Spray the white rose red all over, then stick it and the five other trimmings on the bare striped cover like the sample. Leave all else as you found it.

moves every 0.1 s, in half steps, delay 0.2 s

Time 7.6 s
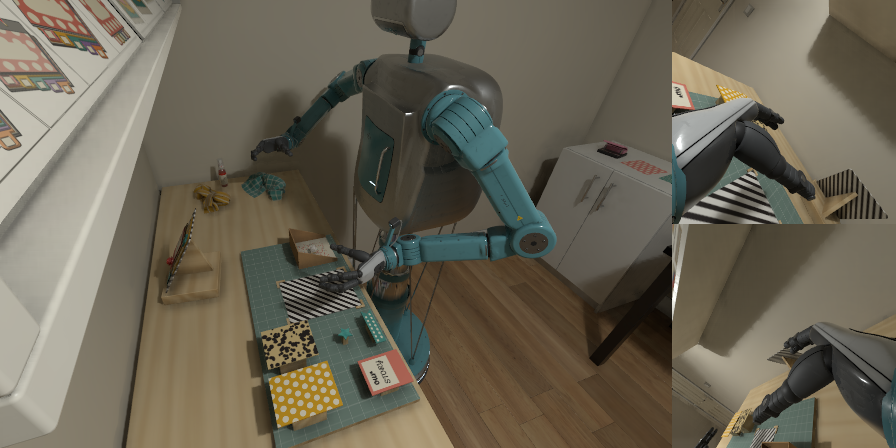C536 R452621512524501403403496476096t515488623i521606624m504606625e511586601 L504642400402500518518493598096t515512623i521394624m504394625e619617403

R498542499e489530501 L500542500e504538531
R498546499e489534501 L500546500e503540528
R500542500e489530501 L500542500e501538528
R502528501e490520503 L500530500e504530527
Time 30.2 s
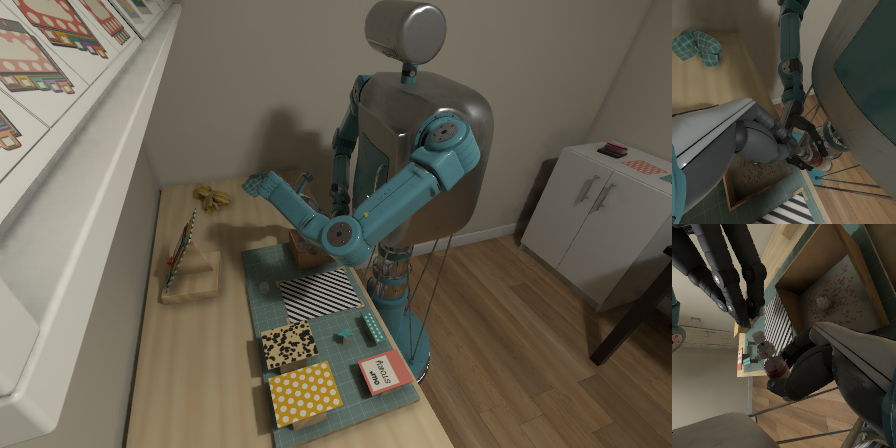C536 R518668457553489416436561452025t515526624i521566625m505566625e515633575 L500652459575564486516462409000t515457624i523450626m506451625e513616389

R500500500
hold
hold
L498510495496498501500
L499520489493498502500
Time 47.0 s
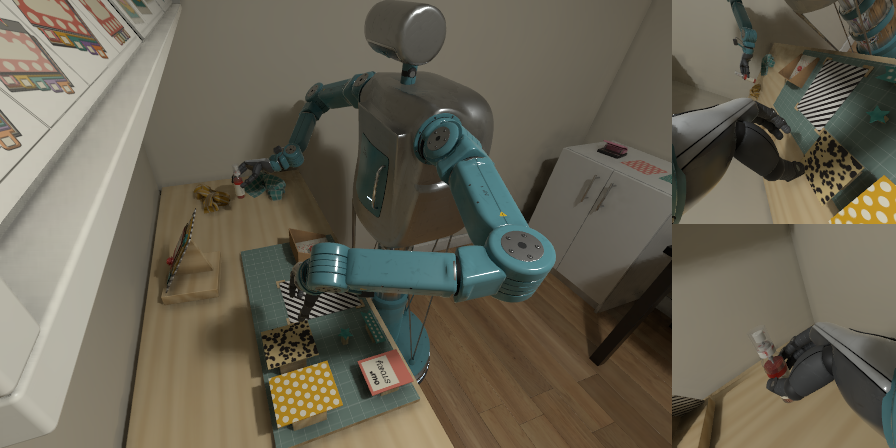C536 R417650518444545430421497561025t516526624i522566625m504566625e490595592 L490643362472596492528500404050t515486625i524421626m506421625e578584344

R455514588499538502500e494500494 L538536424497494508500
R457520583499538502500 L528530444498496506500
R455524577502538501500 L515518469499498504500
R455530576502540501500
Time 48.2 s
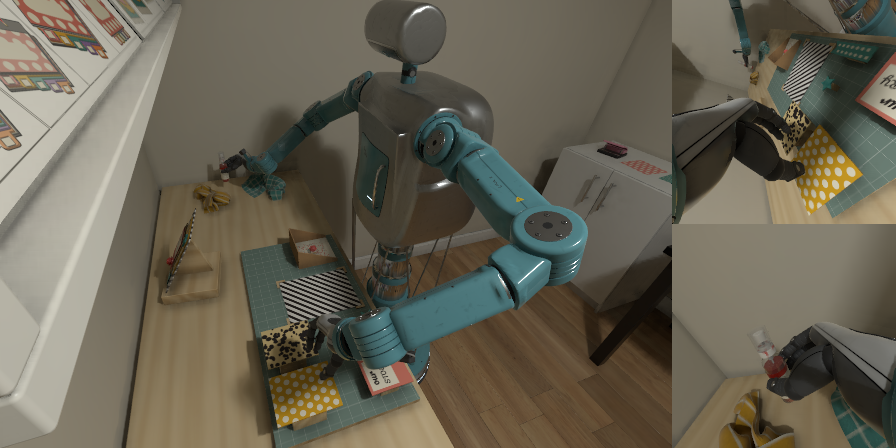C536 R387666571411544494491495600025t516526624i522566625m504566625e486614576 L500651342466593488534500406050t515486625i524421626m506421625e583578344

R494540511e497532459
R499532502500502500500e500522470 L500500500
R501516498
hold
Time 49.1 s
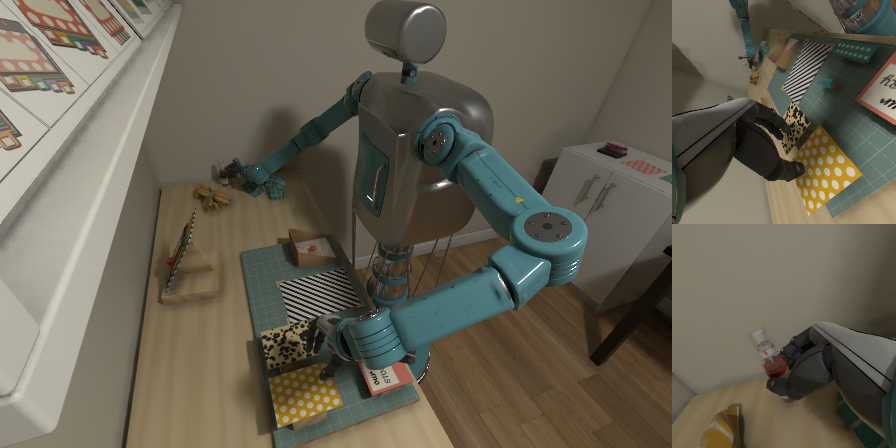C536 R384675576410544504502495600025t516526624i520566625m504566625e485621567 L500652342466593488534500406050t515486625i524421626m506421625e583578344

hold
hold
hold
R500500500
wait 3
Rt501521494i500487496m501492498
Rt500507498i500495499m500497499
Rt500499500i500501500m500501500
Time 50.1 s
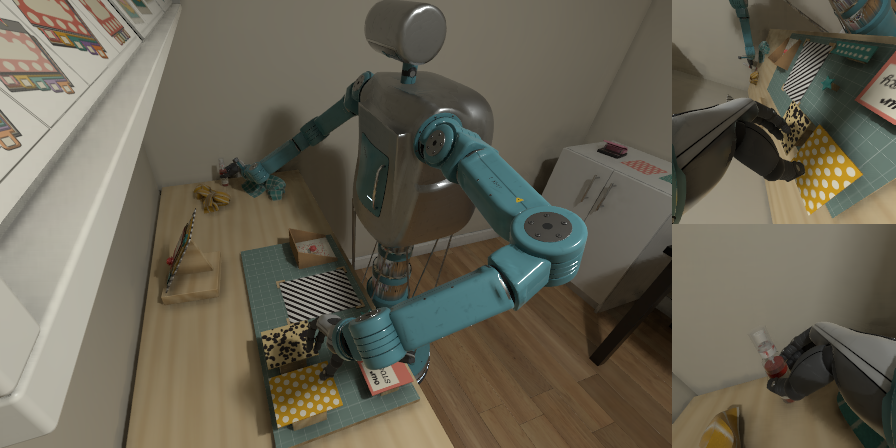C536 R384675576410544504502495600025t515526624i520566625m503566625e485621567 L500651342466593488534500406050t515486625i524421626m506421625e583578344

Rt500499500
Rt500499500i500502500m500502500
Rt500499500i500502500m500502500
Rt500495500i500506500m500506500
Rt500490500i500511500m500511500
Rt500492500
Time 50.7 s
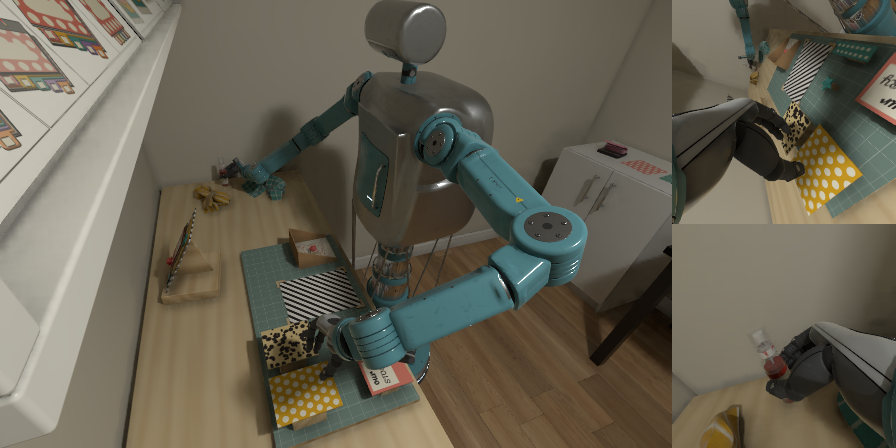C536 R384675576410544504502495600031t515523624i520569625m503569625e485621567 L500651342466593488534500406050t515486625i524421626m506421625e583578344

hold
Ri501501500m501502500
hold
hold
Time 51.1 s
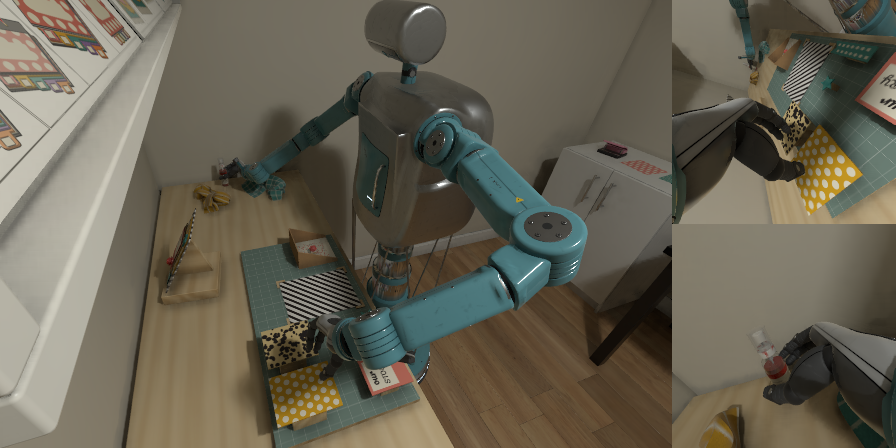C536 R384675577410544504502495600050t515514624i521579625m504579625e485621567 L500651342466593488534500406050t515486625i524421626m506421625e583578344

hold
Li500499500
Lt500506500i500491499m500497500
Lt499522499i499476496m500484499
Lt499535493i498465490m499465492
Lt501541484i497461484m498458486
Lt501528485i498474486
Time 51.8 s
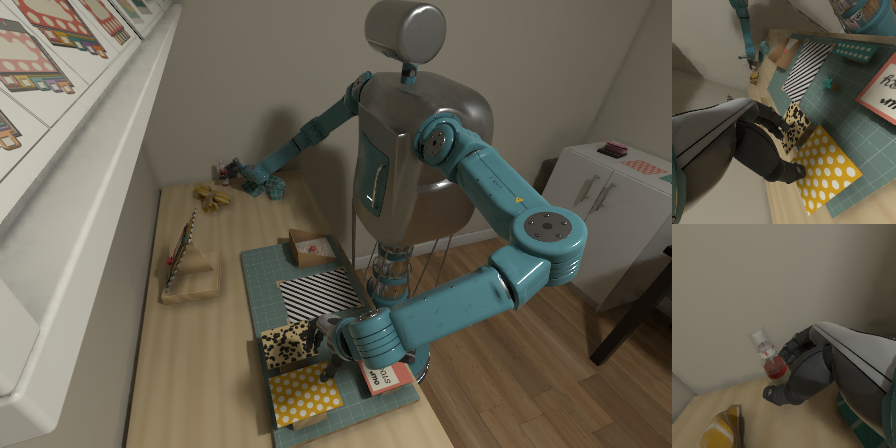C536 R384675576410544504502495600050t515514624i521579625m504579625e485621567 L500651342466593488534500406077t514499625i524404623m506410625e583578344

Lt499516488i499486491
Lt500506494i500495496m500492495
Lt501502497
R504498499 Lt501497503i500503503m500503503
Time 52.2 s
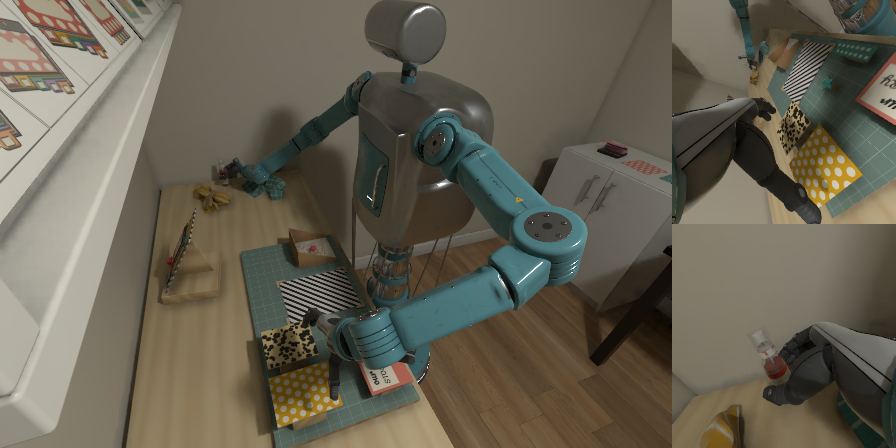C536 R384675576410544504502495600050t515514624i521579625m504579625e485621567 L500651342466593488534500406096t514535608i521372608m504374611e583578344

R528492497e526504528 L499502497t500489508i500509507m500511508
R553480495500496500500e550506553 L497506497501500498500t500488510i500512510m500513510
R561464487502486501500e561494569 L497506497501500496500t500490507i500512509m500512509
R556452477506474502500 L497506497501500496500t500494504i500512508m500507505
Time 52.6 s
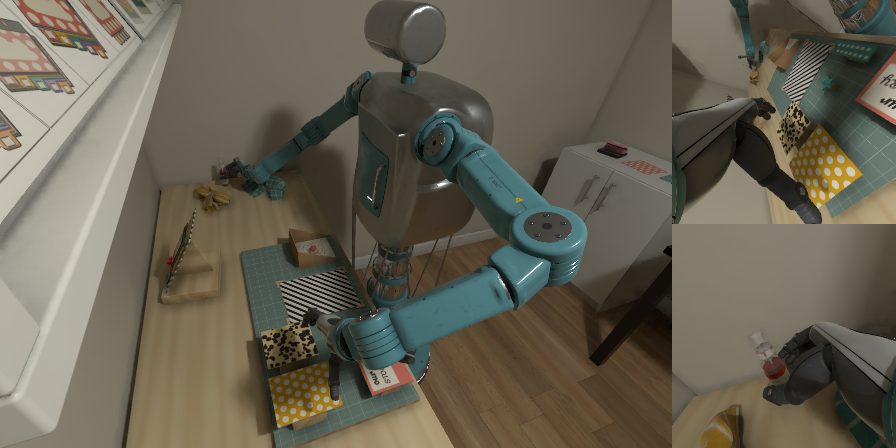C536 R388674576410544504502495600050t515514624i521579625m504579625e491622573 L500652342466593488533500406096t515530612i521376612m504378615e582579344

R544450469509466503500 L496508494501500496500t500496502i500506504m500506503
R535452465509462503500 L494510494501500496500t500496502i500505503
R531456464508460503500 L494512494502500494500t500496502i500502501
R533458465508460503500 L494512494502500494500t500499500i500503501m500502501
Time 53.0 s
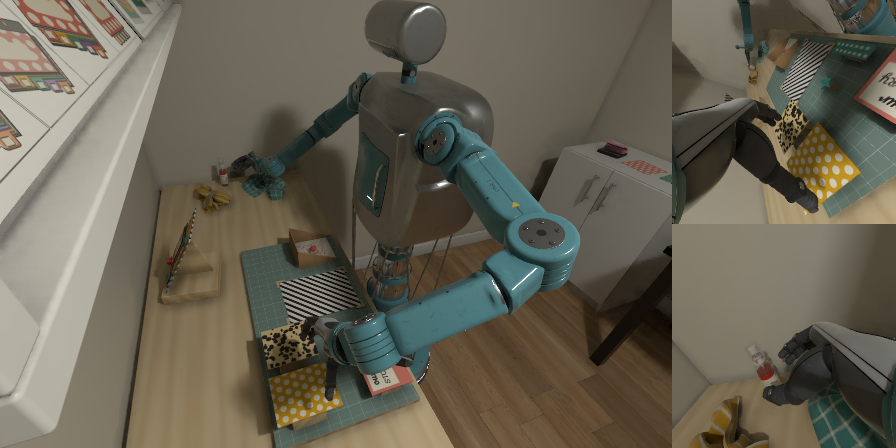C536 R399664570410543489483490598050t515514624i521579625m504579625e500614587 L499653341469594489533500406096t515521619i521388621m504388622e580583344

R533462465509460503500 L492512493502500494500t500497500i500506502m500504501
R531466464509462503500 L492512491502500494500t500498501i500499500m500500501
R529470464509462503500 L492512491502500494500t500496502i500501501m499500500
R529472465511462506500 L492514493502500494500t500492503i500504501m500501500
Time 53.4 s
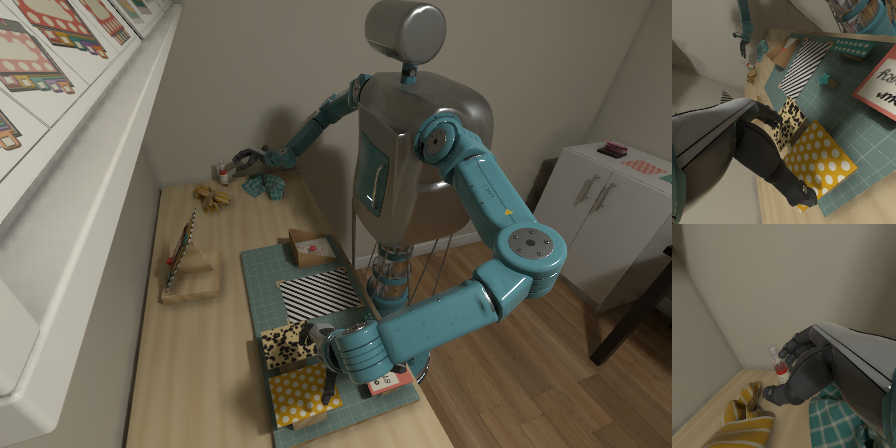C536 R406655562416543467456483588050t515514624i521579625m504579625e504603596 L497656340472596491533501406096t515517620i521393623m504391623e577588344

R531476466511462506500 L492512493500500494500t500501500i500499499m500499499
R531480464511462504500 L494510494t500503499
R529484464511462506500 L496510494501500496500m500498500
R529486465511462506500 L496508494501498496500
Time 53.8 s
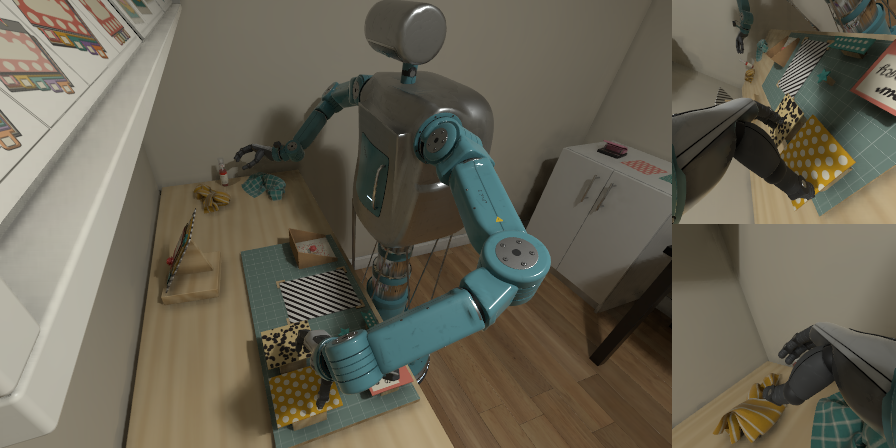C536 R412650555425543450437476574050t515514624i521579625m504579625e505596600 L496658338476597492533500406096t515512622i521395624m504391623e574591345

R529488465513462506500 L496508494501500496500
R529488464513464506500 L496506494
R529488464512464508500 L497506497501500498500
R529490464514464509500 L497506497
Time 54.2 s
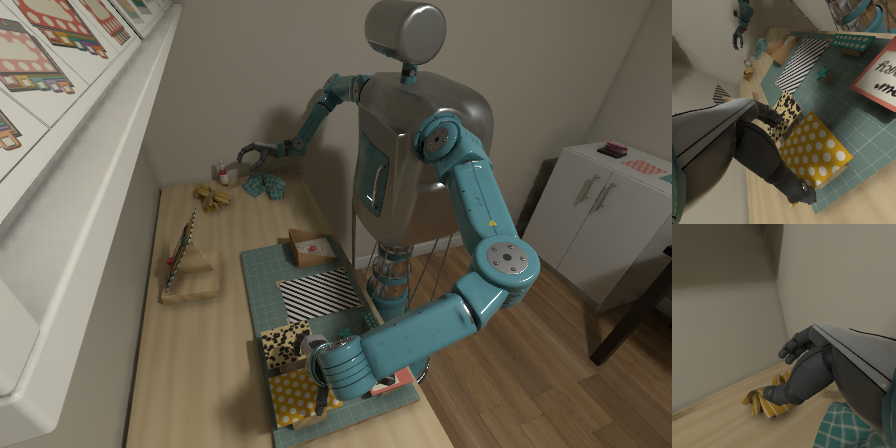C536 R420647545441546434419466548050t515514624i521579625m504579625e506587602 L495660337479597493533500406096t515516621i521390622m504389623e571594345

R529492464514464509500 L498502499501500498500
R530492462514464509500 L498500499
R530494462514464509500
R530494462516464510500
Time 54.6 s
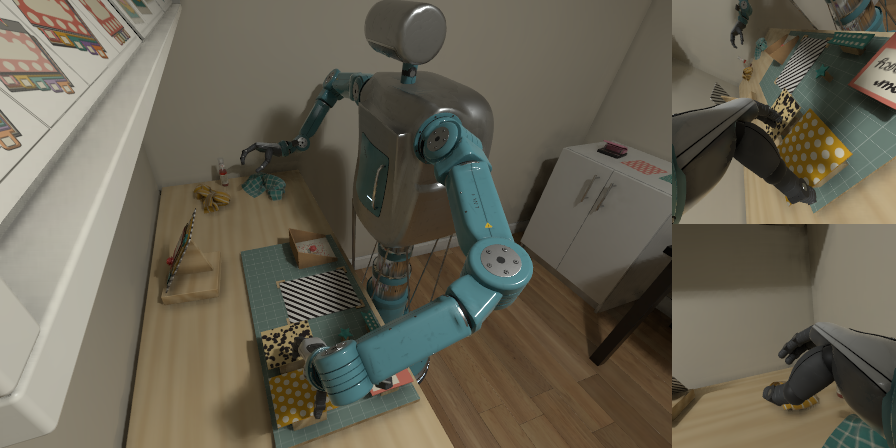C536 R427645537456550425412457522050t515514624i521579625m504579625e506584603 L495661337480598493533500406096t515516621i521390622m504389623e569595346

R530494462515466511500
R528492461515466511500
R531492460515466511500
R531492460515466511500
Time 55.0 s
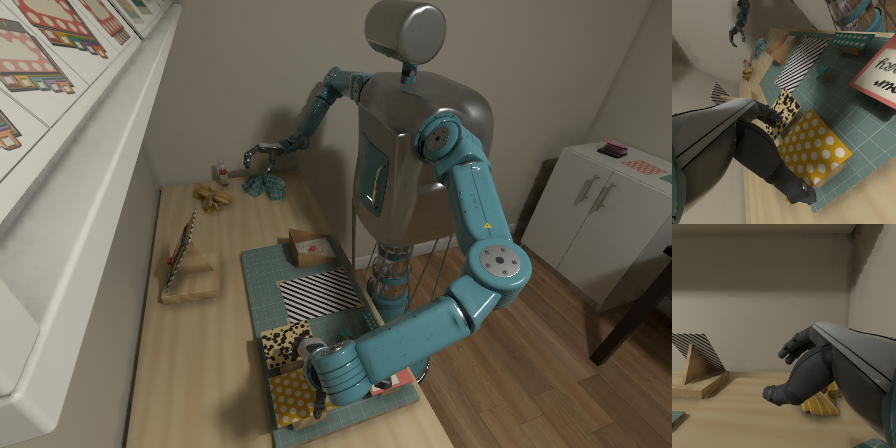C536 R433644530470556423413450498050t515514624i521579625m504579625e506583603 L495661336480598493533500406096t515516621i521390622m504389623e569595346

R531492458516466514500
R531494458516468514500
R533494458516468514500
R533494458516468514500
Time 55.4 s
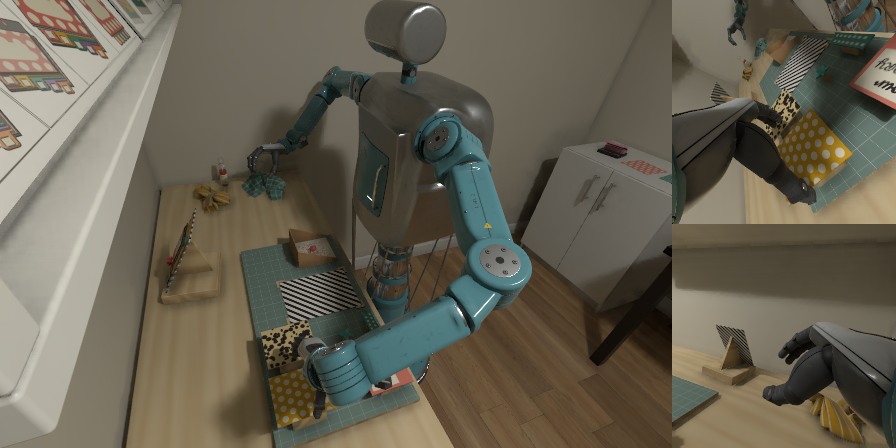C536 R441643520485564425424444468050t515514624i521579625m504579625e505583603 L495661336480598493533500406096t515516621i521390622m504389623e569595346

R534496457518468515500
R534498457518468517500
R534498455518470517500
R537498453519470517500
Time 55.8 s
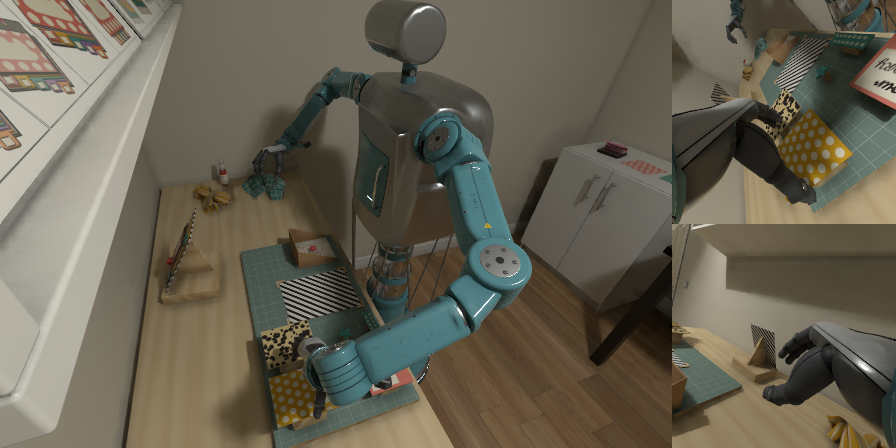C536 R449642511494572431440442445050t515514624i521579625m504579625e504584602 L495661336480598493533500406096t515516621i521390622m504389623e569595346

R536500455519470517500
R536502455519470517500
R540504452519470519500
R540506452521472520500
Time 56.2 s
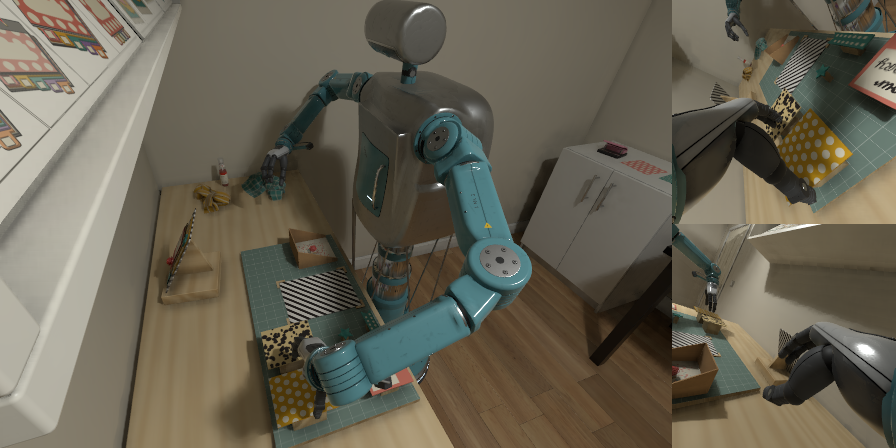C536 R456643502499581441462445426050t515514624i521579625m504579625e500586600 L495661336480598493533500406096t515516621i521390622m504389623e569595346

R540508452521474520500
R538510452521474520500
R534510457519478517500
R529510465516482514500
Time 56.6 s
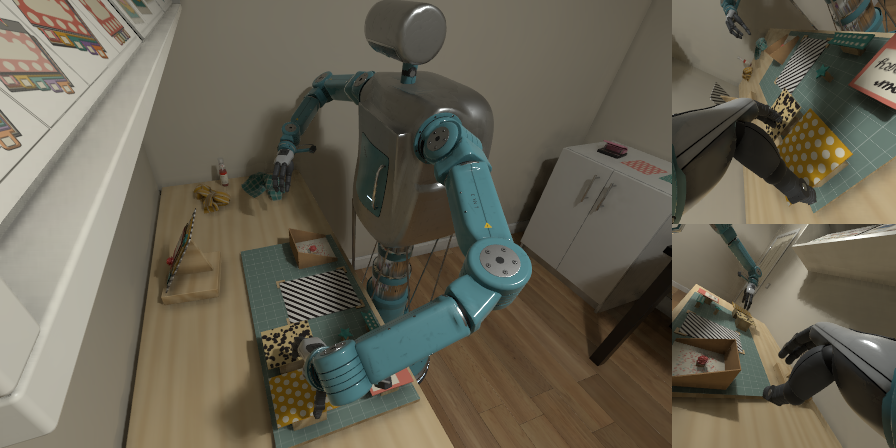C536 R465644492497588453485453413050t515514624i521579625m504579625e492586595 L495661336480598493533500406096t515516621i521390622m504389623e569595346

R527510469514484513500
R534514463516482516500
R541516453519480519500e478558465
R543522447523480520500e491598459
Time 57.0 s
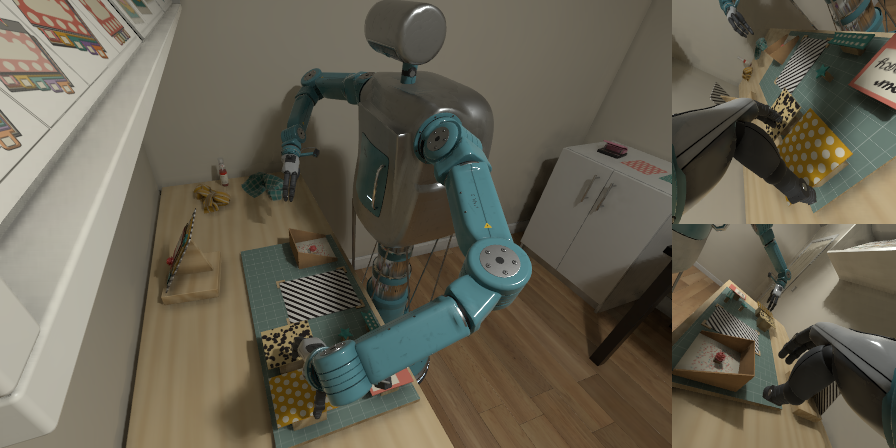C536 R470647485494592462501462408050t515514624i521579625m504579625e484583590 L495661336480598493533500406096t515516621i521390622m504389623e569595346

R544524445524482523500e493610445
R547524444524482523500e489604427
R547526442524482523500e485592413
R543526447523482520500e486572411
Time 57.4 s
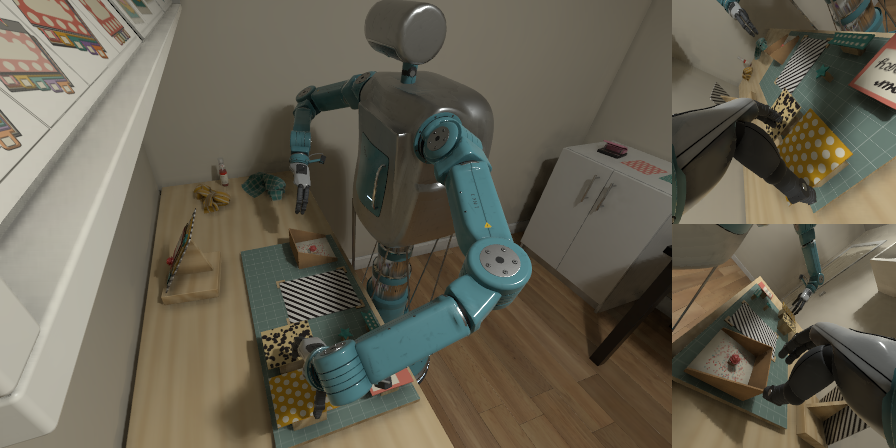C536 R480652473483596477521481404050t515514624i521579625m504579625e479605576 L495661337480598493533500406096t515516621i521390622m504389623e569595346

R536520457517486518500e493554422
R524512474511492512500e500536449
R511506491
R503502499
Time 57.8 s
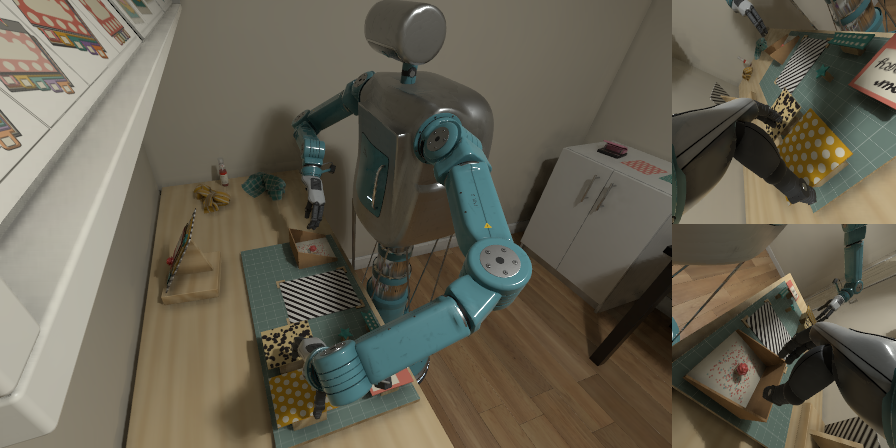C536 R488657464471595488533498406050t515514624i521579625m504579625e478617561 L495661336480598493533500406096t515516621i521390622m504389623e569595346

hold
hold
L500508500
L498522499
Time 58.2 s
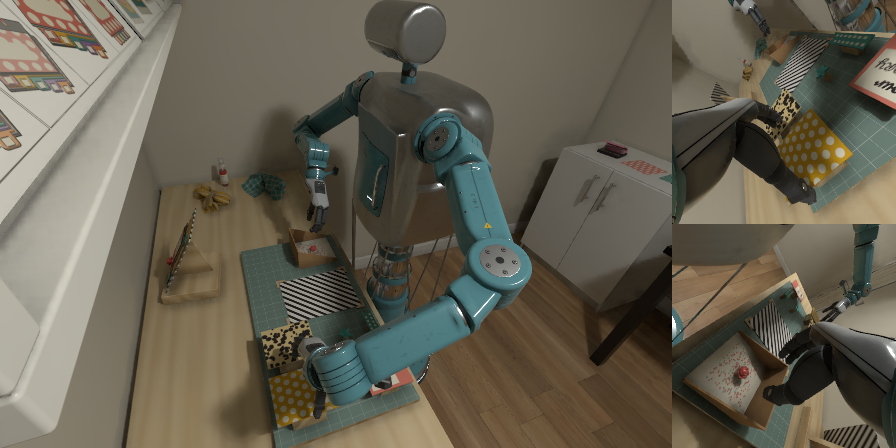C536 R489657463471595489534500406050t515514624i521579625m504579625e478618560 L495661336480598493533500406096t515516621i521390622m504389623e569595346

L496532499
L494534498
L495528496
L494522498
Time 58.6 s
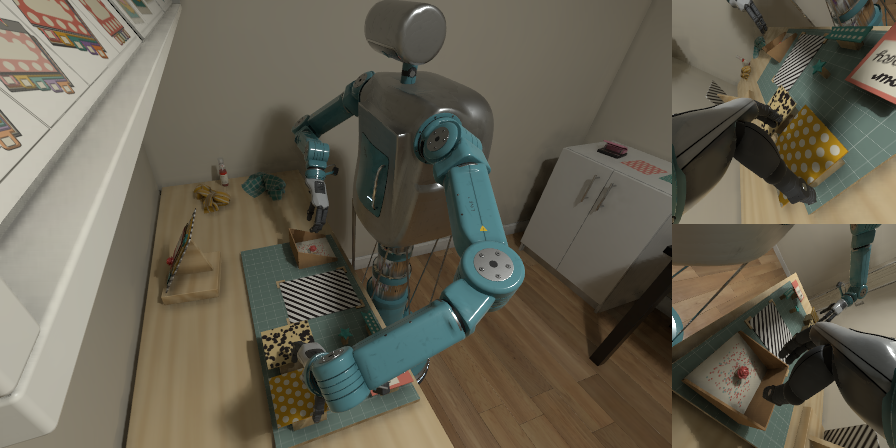C536 R489657463471595489534500406050t515514624i521579625m504579625e478618560 L494667336480598494533501406096t515516621i521390622m504389623e567598347

L496512499
hold
hold
Li500499500m500501500
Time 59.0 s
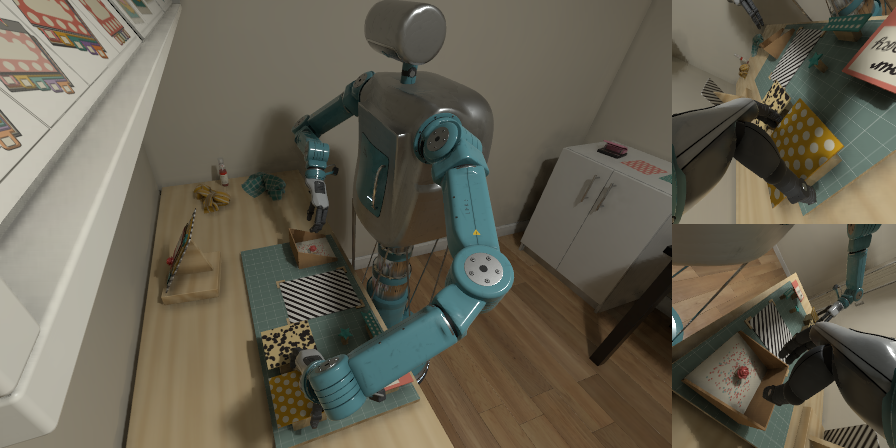C536 R489657463471595489534500406050t515514624i521579625m504579625e478618560 L493670336480598493533500406096t515516621i521390622m504389623e565600348

Lt500496502i500504502m500506502
hold
Lt500496502i500505502
Lt500497502i500503502m500504501
Lt500497501m500505500
L500502500t500496501i500500501m500505500
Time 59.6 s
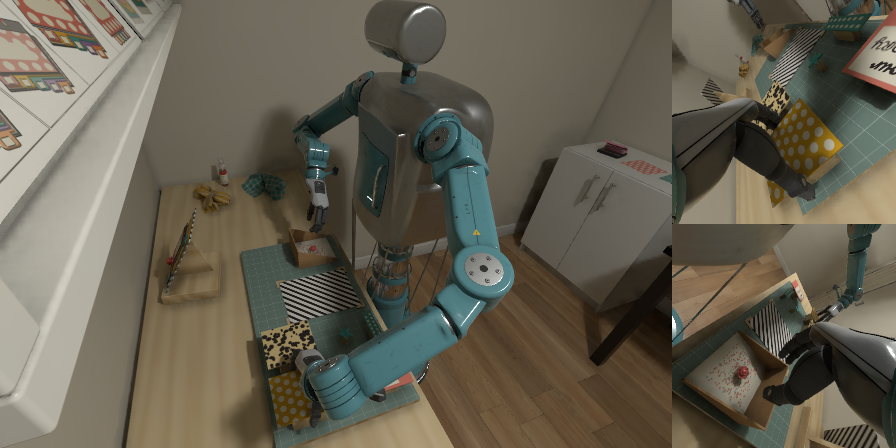C536 R489657463471595489534500406050t515514624i521579625m504579625e478618560 L493670336480598493533500406096t515512623i521395624m504396625e565600347

Lt500493501i500498499m500499500
Lt500494502i500501500m500501500
Lt501492503i500503501m500503501
hold
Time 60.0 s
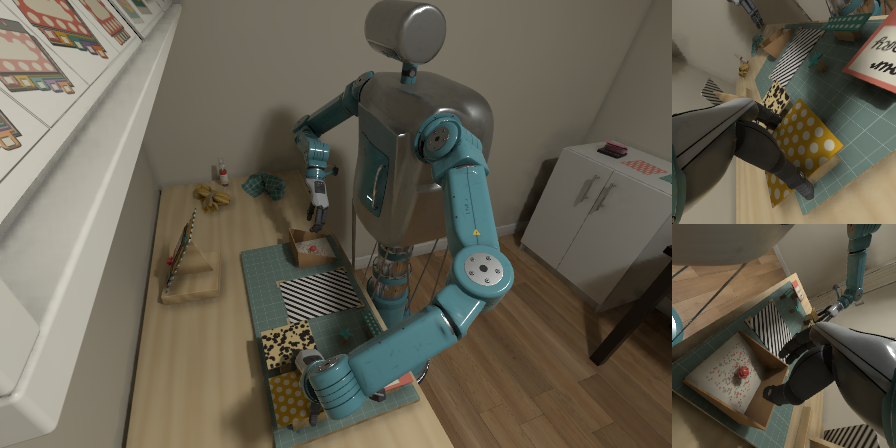C536 R489657463471595489534500406050t515514624i521579625m504579625e478618560 L493670336480598493533500406096t515510623i521394624m504396625e565600347

hold
Lt500494502m500503500
hold
hold
hold
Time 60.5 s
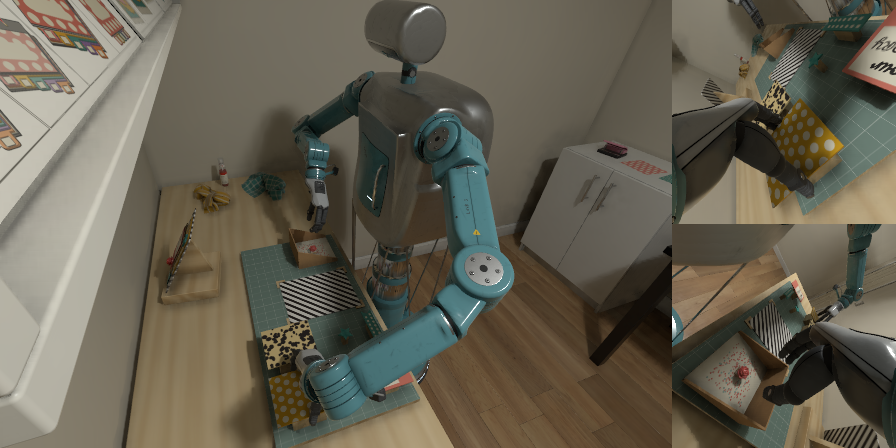C536 R489657463471595489534500406050t515514624i521579625m504579625e478618560 L493670336480598493533501406096t515510624i521395624m504397625e565600347

L501476504
L500450513
L496440543501500498500
L493448576
L492468597501500498500
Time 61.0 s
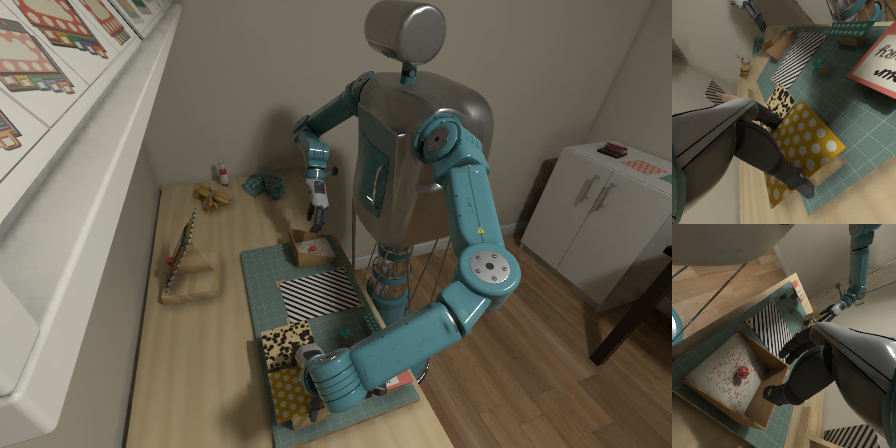C536 R489657463471595489534500406050t515514624i521579625m504579625e478618560 L493663338480598493534500406096t515510624i521396625m504397625e569596346

L494486604503500499500
L494500606503500497500
L494506606e496502501
L492512605503500499500
